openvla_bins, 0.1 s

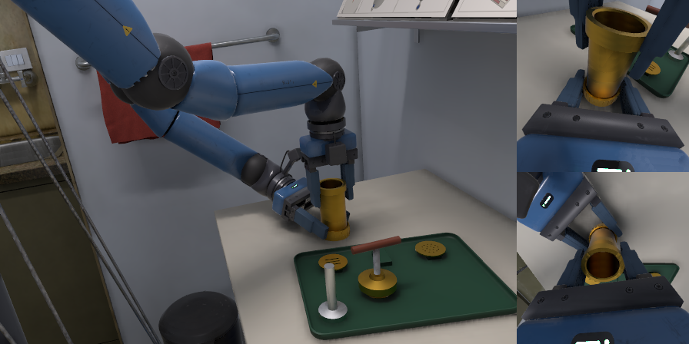R 141 45 858, 13 93 35, 96 -20 18, 56. L 147 102 882, 69 48 -54, -71 34 -61, 59. Base. Camera 1245, -13 -93 -35

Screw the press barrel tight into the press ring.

128 128 128 134 167 143 126 128 128 128 128 128 128 133 128 128 128
